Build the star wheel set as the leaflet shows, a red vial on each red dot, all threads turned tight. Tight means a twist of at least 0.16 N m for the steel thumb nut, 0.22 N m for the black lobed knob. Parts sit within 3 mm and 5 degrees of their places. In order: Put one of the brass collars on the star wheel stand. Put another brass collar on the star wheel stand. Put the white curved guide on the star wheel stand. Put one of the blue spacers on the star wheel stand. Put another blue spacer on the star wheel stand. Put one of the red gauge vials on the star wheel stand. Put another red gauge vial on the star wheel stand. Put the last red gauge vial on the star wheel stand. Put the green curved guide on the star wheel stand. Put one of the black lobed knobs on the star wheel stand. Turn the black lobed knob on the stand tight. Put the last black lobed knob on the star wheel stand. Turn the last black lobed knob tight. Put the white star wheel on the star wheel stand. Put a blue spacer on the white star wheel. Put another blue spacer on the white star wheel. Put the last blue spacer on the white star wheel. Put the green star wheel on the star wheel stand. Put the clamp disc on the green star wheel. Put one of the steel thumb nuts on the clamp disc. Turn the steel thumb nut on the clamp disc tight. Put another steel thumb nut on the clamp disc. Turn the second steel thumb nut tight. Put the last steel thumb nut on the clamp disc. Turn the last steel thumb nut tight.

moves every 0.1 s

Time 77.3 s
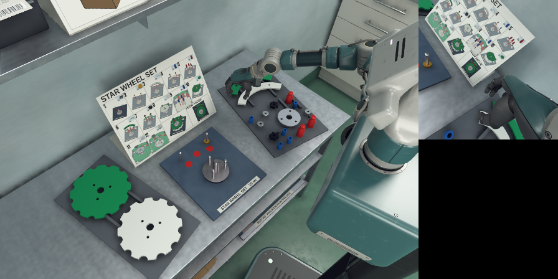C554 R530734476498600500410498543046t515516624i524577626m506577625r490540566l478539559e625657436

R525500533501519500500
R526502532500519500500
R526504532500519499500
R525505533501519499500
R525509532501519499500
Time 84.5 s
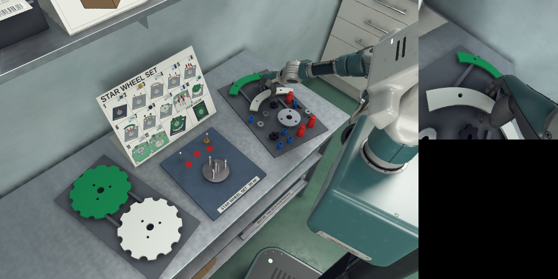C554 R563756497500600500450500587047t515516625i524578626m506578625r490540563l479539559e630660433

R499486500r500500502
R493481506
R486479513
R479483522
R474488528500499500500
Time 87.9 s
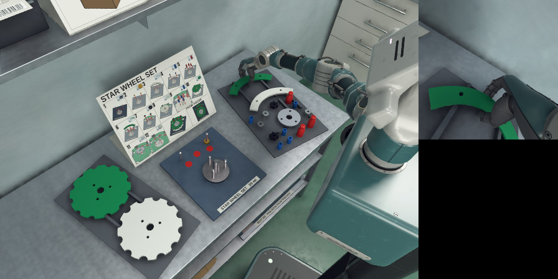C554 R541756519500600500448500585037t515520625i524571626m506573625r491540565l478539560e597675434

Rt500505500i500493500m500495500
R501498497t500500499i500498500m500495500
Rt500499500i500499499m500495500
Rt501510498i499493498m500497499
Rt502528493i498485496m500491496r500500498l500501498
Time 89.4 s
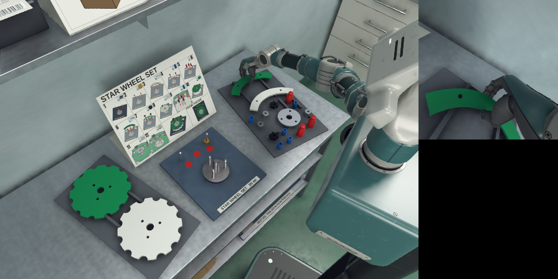C554 R542754518500600500447500585029t514523624i525567626m507568625r490541557l478541552e599674434

R513494488500499500500t507543481r500501499l500501498
R515495486500498500500
R515497486
R515499486500499500500t508543481r499502499
R513501488500499500500
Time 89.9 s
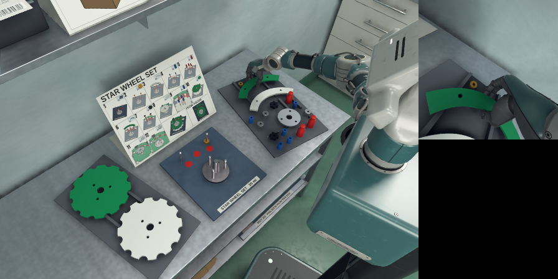C554 R550754513500600500445500584029t515523624i525567626m507568625r490543556l478542550e613670435

R510503490
R506504493500499500500
R503504496
R501502498
hold
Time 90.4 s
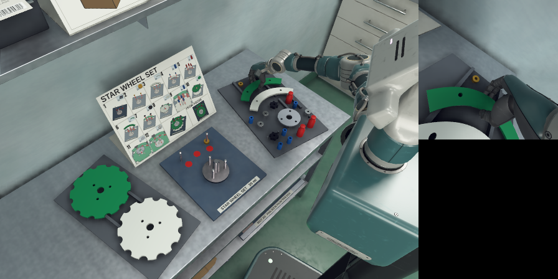C554 R553756511500600500445500583029t516523624i525567626m507568625r490543555l478542550e615670434

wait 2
Rt503523493i497487496m499490496
Rt499500500i500499500m500499500
Rt500499500i500501500m500501500
R500499497t500499500i501502500m500502500
Rt500500499i500502500m500502500
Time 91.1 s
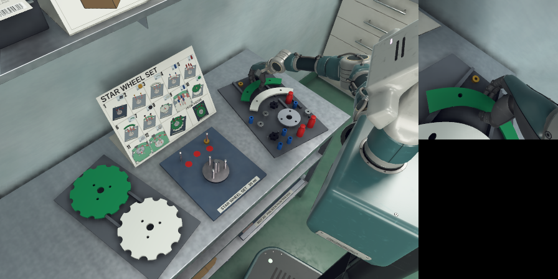C554 R553756511500600500445500583034t515520625i525569626m507570625r490543555l478542550e615670434

Rt500499500i500503500m500503500
Rt500493500i499507500m500508500r500498504l500498503
Rt500493500i499508500m499509500l500499503
Rt500496500m499505500r500498507l501498505
Rr500500504l501499503
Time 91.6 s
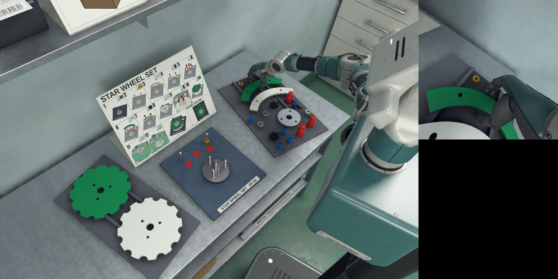C554 R553756511500600500445500583049t515514624i525578626m507579625r490541560l478540554e615670434

Rt500501500r500500504l501498503
Ri499500500l501499503
R500495498t500507500i499494500m500494500r500499503l500500504
R500490498t500511500m500490500
R496484499500501500500t500505500i500493500m500495500
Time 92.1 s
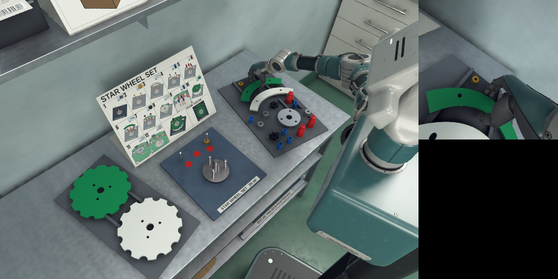C554 R553755511500600500445500583039t515520625i523574626m506573625r490540565l478539560e616669434

R489481500500502500500t500504500i500495500m500495500
R478483501500503500500t500503499i500496499m500498499l501500500
R468489502500504500500t501516496i499491497m500491497r500500498l501500498
R466497503500505500500t500501500i500499500m500499500r500500501l501500500
R471503503500505500500t501509498i500495499m500496499r500500499l500500499
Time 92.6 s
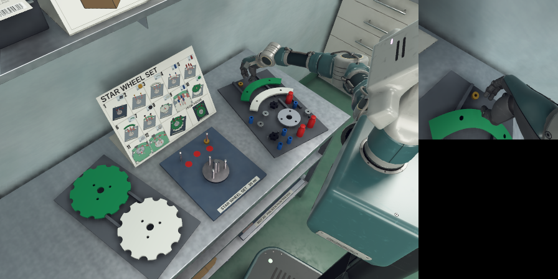C554 R540748513500600500450500586018t516532623i523565624m506565624r490540565l479539559e608670435

R481507502t499494502i501504501m500503502r500500501l500500501
R491508500501501500500
R498506498m500503501
R501502498
R501500498
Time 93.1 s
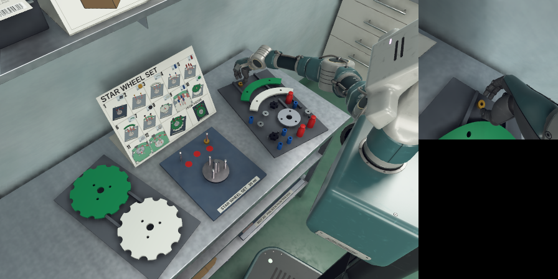C554 R535752514500600500452500588027t515526624i524568625m506568625r490540566l479539560e601673435

hold
hold
R500502498500501500500
R500506499
R500511499
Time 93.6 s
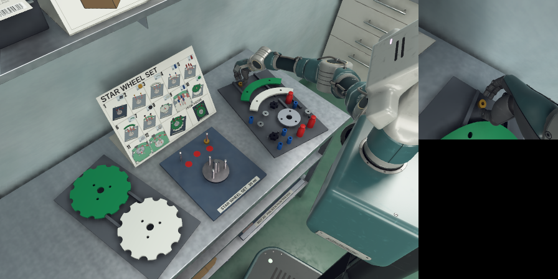C554 R535754514500600500453500588027t515526624i524568625m506568625r490540566l479539560e599674434

R500512498
R500509497
R500505498
R501502498
hold
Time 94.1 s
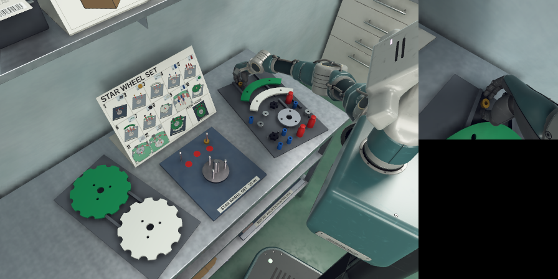C554 R535758514500600500453500588028t515525624i524568625m506568625r490540566l479539560e596676433

hold
Rt500504500i500498500m500497500
Rt500506500i500496500m500495500
Rt500507500i500496500m500495500
Ri500496500m500495500
Rt500506499i500496500m500496500
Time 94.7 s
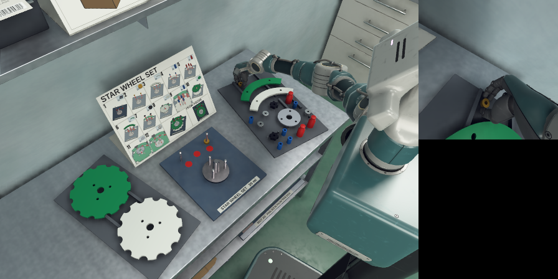C554 R535757514500600500453501588020t515529625i524564625m506563625r490540566l479539560e595676433

Rt500503499i499500500m500499500
Rt501507498i499499499m500498499r500500499l500500499
Rt501511497i499497499m500496498r500500497l500500497
Rt501513497i500495499m500495498l501500497
Rr500500497
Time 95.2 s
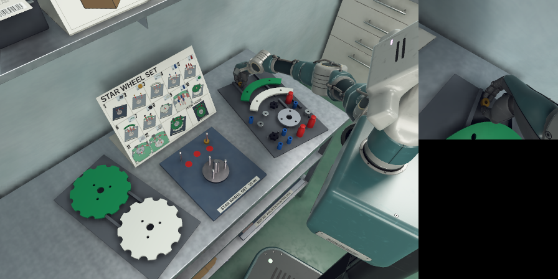C554 R535758514500600500453500588015t515532624i523562625m507561625r490540563l479539557e595676433

Rt501511497r500500497l501501497
Ri499495498m499495498
Rr500500497l500500498
R501500498r500501497l500500498
R501493498
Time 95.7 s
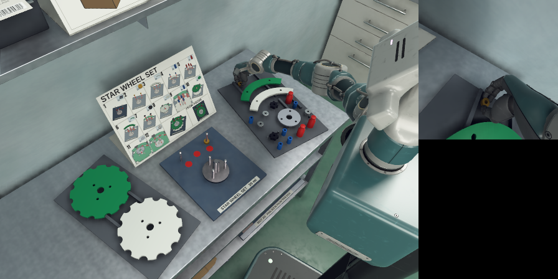C554 R535758514500600500453500588014t515533624i524562625m506560625r490540559l479540554e595676433

R500484496r500501498l500501498
R496471489e521485507
R492462481t500506498i499496499m500497499r500501498l500501498
R485463470t500507498
R479470462t500508498i499495499r500501499l500501499
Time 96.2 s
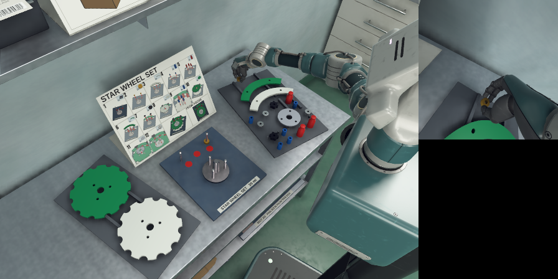C554 R531744508500600501453500588014t515532624i523563625m506560625r490542556l478541551e607669436

R475478457t501510498m500496499r500502499
R475483456500500501500t501510497m500495498
R474487454i499494498
R474489454t501510497
R473491453
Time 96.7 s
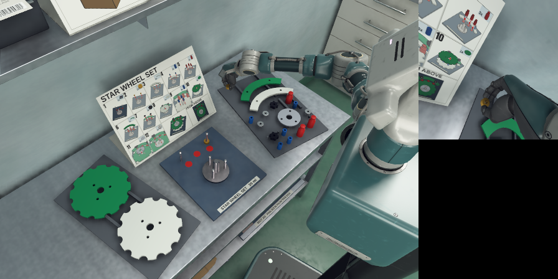C554 R518735485499600501453499588014t515532624i523562625m506560625r490543555l478542551e609669436

R473493454e487506499
R474494454
R474495453
R473496453t500508498i499495499m500496499
R473496454t500507499i500496499m500497499
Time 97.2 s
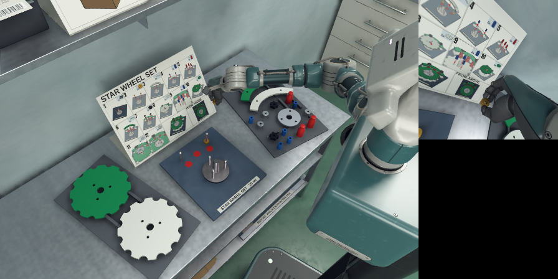C554 R504732461499600501453499588014t515532624i523562625m506560625r490543555l478542551e601675434

R473497454r499500501
R474497454501500500500e473513492
R473498453i499496499e470512491
R473498453
R473500453
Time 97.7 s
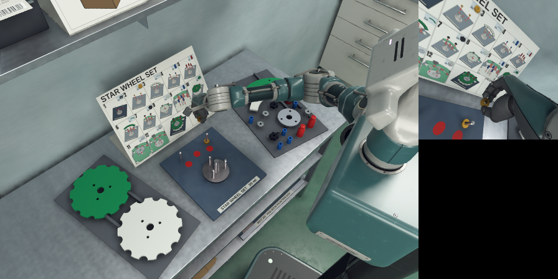C554 R490731437499600502453498588014t514532625i524562625m506560625r489543556l478542551e586682429

R474500454
R474502454
R474504455e466510481
R477508459e470508481
R481511467e477508482
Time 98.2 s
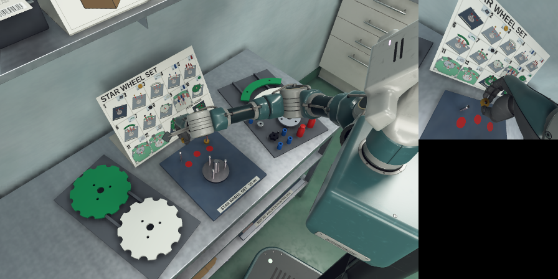C554 R476732414499600502453498588014t514532625i523562625m506560625r489543556l478542551e569689419

R489513479e487507487
R496513490
R500508497
hold
hold
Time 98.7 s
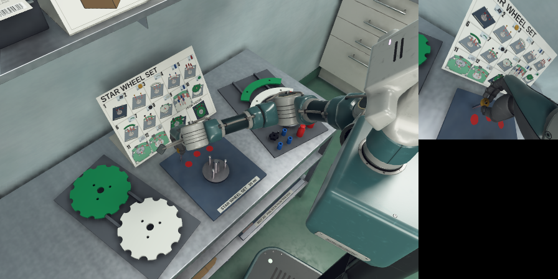C554 R473737408499600502453498588014t514532625i523562625m506560625r489543556l478542551e566691415

hold
hold
R500500500
hold
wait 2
R501502500499500499500
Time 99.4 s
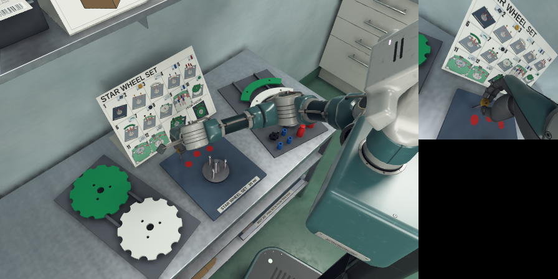C554 R473738409500600502453498588014t514532625i523562625m506560625r489543556l478542551e566691415

R502504500498500499500
R501504500
R501502499
R500502499
R501503499
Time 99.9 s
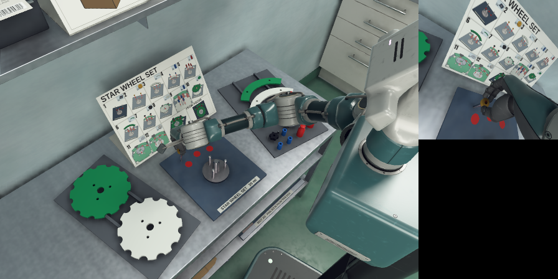C554 R474739409500600500453500588014t514532625i523562625m506560625r489543556l478542551e566691415

R501504499
R500505499
R500506499
R500507499
Rt502508498
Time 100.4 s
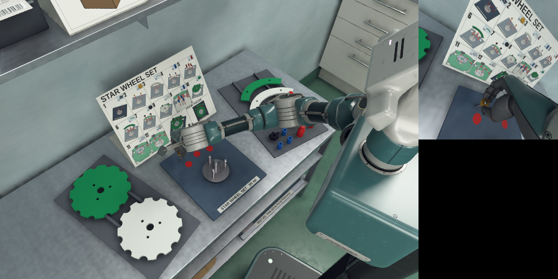C554 R474743409500600500453500588014t514532625i523562625m506560625r489543556l478542551e566692414

R500501499
hold
hold
R500507499
R500516499
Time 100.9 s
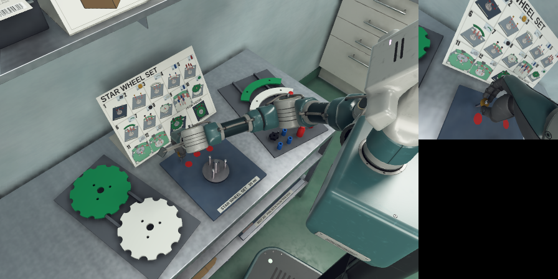C554 R474745409500600500453500588014t515532625i523562625m506560625r489543556l478542551e566693414

R501522499
R501524499t500508497m501499499
R500520499
R500513499
hold
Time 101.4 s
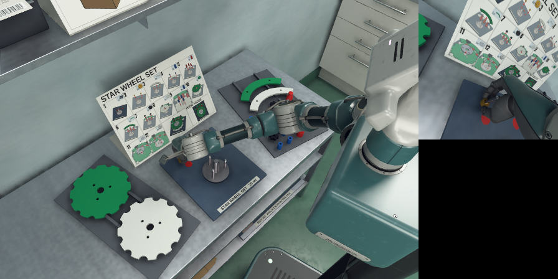C554 R473755409500600500453500588014t514532624i523562625m507561625r489543556l478542551e567696411

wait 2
R500500499
Rt501506499i499497499
Rt500502500i500499500m500499500
Rt500499500i500501500m500501500
Rt500499500i500501500m500502500
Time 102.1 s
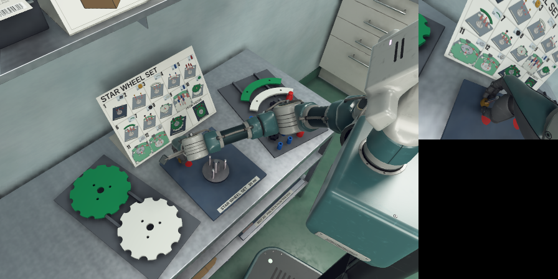C554 R473755409500600500453500588015t514531624i523562625m507561625r489543556l478542551e567696410

Rt500498500i500502500m500502500
Rt500497500i500503500m500503500
Rt500496500i500503500m500503500
hold
Rt501496500i500502500
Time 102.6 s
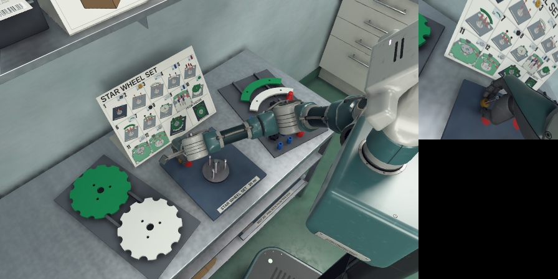C554 R473755409500600500453500588023t514528624i523566625m507565625r489543556l478542551e567696410

hold
R501499499i500502500
R501492499
R501483500t500497500i500504500m500504500r500499502l500499501e500493508
R506474505t500492500i500509500m500510500r500498504l500498504
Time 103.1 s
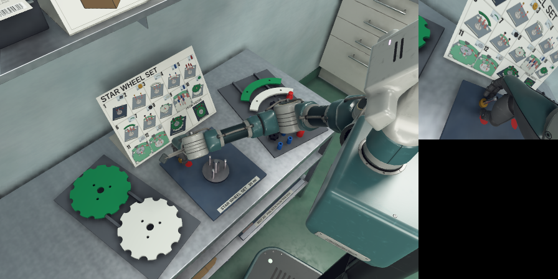C554 R474752409500600500453500588028t515525624i523568625m507566625r489543557l478542551e567695412

R514470512500499500500t500492500m500511500r500498506l501497504
R525473523i500506500r500500504l501499505
R533480531m499503500r500501503
R538487535r500500502l501500503e539484525
R538490535500499500500r500500502
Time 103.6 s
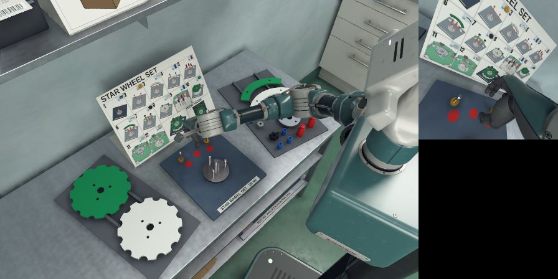C554 R487740422500600500452500588045t515517624i523577625m506577625r490542563l478539557e581688423

R538493535l500500502
R538495535500499500500r500499501
R538497536l500500501
R539498536500499500500r500499501
R539498536e538474511
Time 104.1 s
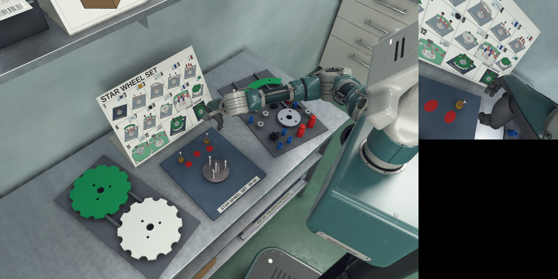C554 R507738442500600500451500587046t515517624i523577625m506577625r490541565l478539559e604679432

R539499536501499500500e536471510
R538499536501499500500
R539499535
R539499536500499500500
R539499536
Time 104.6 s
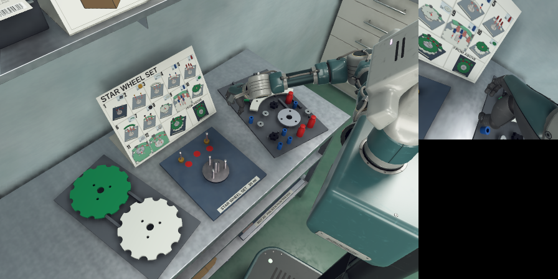C554 R528739462500600500449500586046t515517624i523577625m506577625r490541566l478539560e621664435

R539500536
R539501536500499500500
R538502536
R538503536501499500500
R539506535
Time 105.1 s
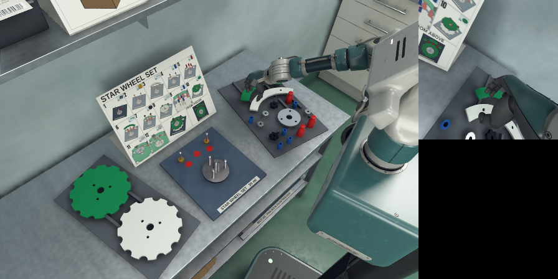C554 R548740482500600500448500585046t515517624i523577625m506577625r490541566l478539560e631652435

R538508534
R533512530
R525516523500499500500
R515517513
R507514504
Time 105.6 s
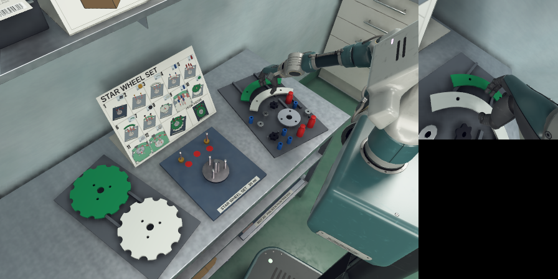C554 R563748497500600500447500585046t515517624i523577625m506577625r490541566l478539560e632652434

R502507499
hold
hold
hold
hold
R500504498501500499500
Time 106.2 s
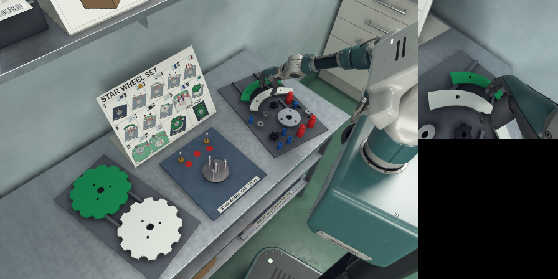C554 R563750497500600500447500585046t515517624i523577625m506577625r490541566l478539560e632653434

R500508498
R500511498
R500511499
R500510498
R500507497
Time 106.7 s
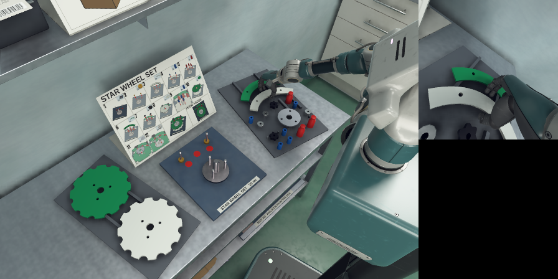C554 R563756497501600501447500585046t515517624i523577625m506577625r490541566l478539560e630657434

hold
hold
hold
Rt500505500i500496500m500496500
hold
Ri500496500m500496500
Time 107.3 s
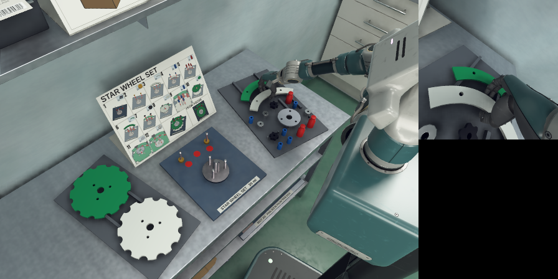C554 R563756497501600501447500585038t515521624i523574625m506574625r490541566l478539560e630658434

Rt500504500i500496500m500496500
Ri500496500m500496500
Rt500503500i500496500m500496500
Rt500504500i500496500m500496500
Rt500499500i500496500m500499500
Rt501514497i499494499m500494498r500500499l501500499
Rt503531490i498487496m500487495r500500497l501500497
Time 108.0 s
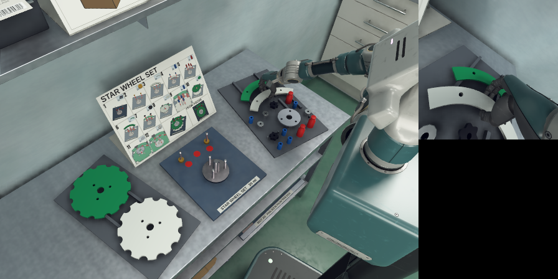C554 R563756497501600501447500585030t515523624i523568625m506568625r490541565l478539559e630658434

Rt505542481i498481493m499481491
Rt505540482r500500497l501500497
Rt505540481i498478492m499479491r500500497l501501497
Rt505540482
Rr500501497l500500498
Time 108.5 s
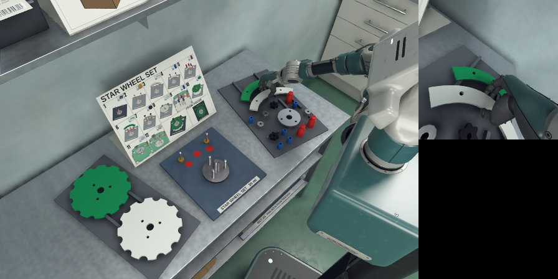C554 R563756497501600501447499585027t515526624i524568625m505568625r490540561l479540555e630658434

Rl500500498
hold
R501498499r500501497l500501498
R501495499
R500491498
R500486498
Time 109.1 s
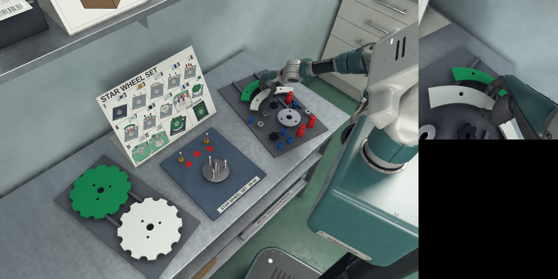C554 R563755497501600501447500585027t515526624i524568625m505568625r490542556l478541551e630657434

R500486498r500501499l500501499
R500488498
R500493497
R501496498
hold
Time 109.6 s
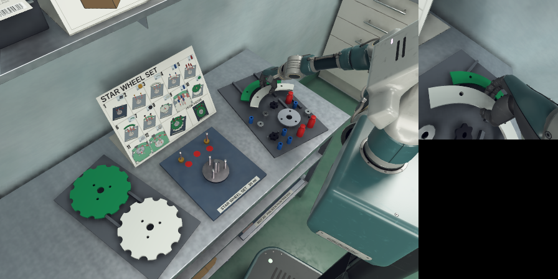C554 R563750497501600501447499585027t515526624i524568625m505568625r490543556l478542551e632654434

hold
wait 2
R500494498
R500488498
R499480497
R496474494
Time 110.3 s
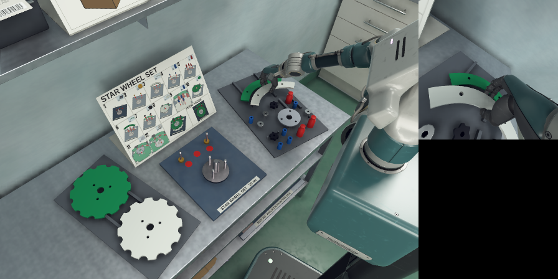C554 R563746497501600501447499585027t515526624i524568625m505568625r490543556l478542551e633651434

R487471486500499500500
R477473477
R468479469500498500500
R464485466500497500500
R462490464500497500500
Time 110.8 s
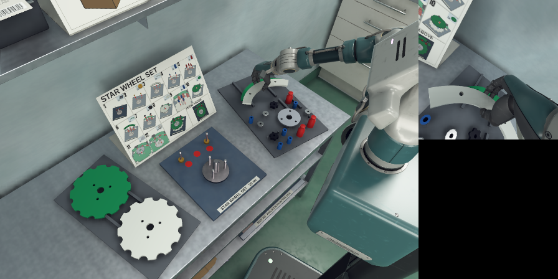C554 R551734485501600501444499583027t515526624i524568625m505568625r490543556l478542551e633647434

R462493464500497500500e486514504
R462495464
R461496464499497500500
R461497463499497500500
R462498464500497500500
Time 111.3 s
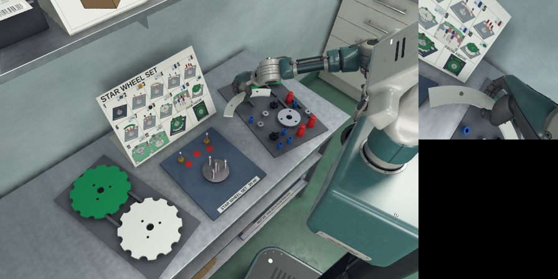C554 R530731467501600501440500580027t515526624i524568625m505568625r490543556l478542551e625657436

R462499464500497500500
R462499464500497500500
R461499463
R462500463500498500500e466522497
R462500464500497500500
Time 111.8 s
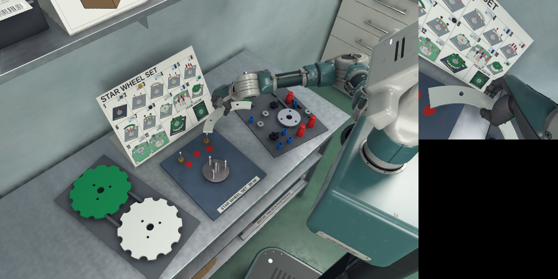C554 R510731448501600501437500577027t515526624i524568625m505568625r490543556l478542551e609671435

R462500464500497500500
R462501464500497500500
R462502464500497500500
R465505466
R469508470500498500500e467513489
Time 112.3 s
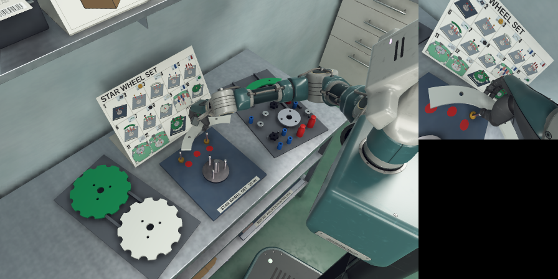C554 R490732430501600501433500574027t515526624i524568625m505568625r490543556l478542551e589682430

R477511478e476509491
R486513486
R494512493500499501500
R498509497
R500505498
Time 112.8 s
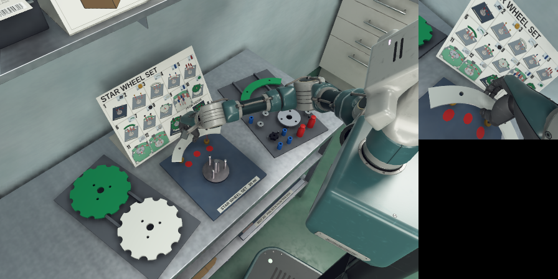C554 R482738423501600501431500573027t515526624i524568625m505568625r490543556l478542551e582685426

hold
hold
R501499499
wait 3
R501499500
hold
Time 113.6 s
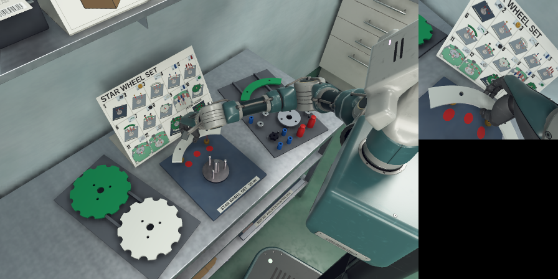C554 R483739423501600501431500573027t515526624i524568625m505568625r490543556l478542551e582686426

Ri496477492m500480492
hold
hold
R500502498
R500505497501500499500
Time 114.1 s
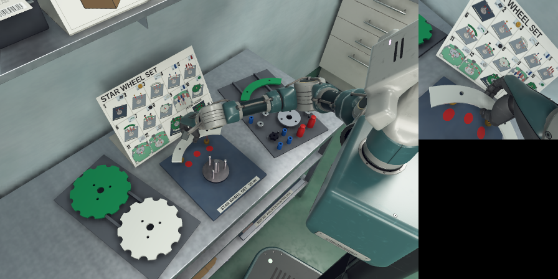C554 R483739423501600501431500573027t515526624i522568625m506568625r490543556l478542551e582686426

R500506497
R500504498
R500504499
R500504499
hold
